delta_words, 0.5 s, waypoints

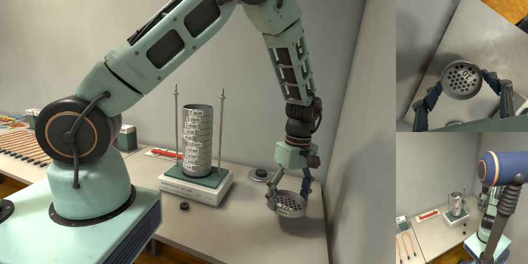R 274 388 551, 0 100 0, -94 0 -33, 108. Base. Camera 465, 0 31 95, 100 -2 0

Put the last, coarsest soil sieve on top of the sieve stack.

R left 123 up 147 away 33 tipaway 0 close 13
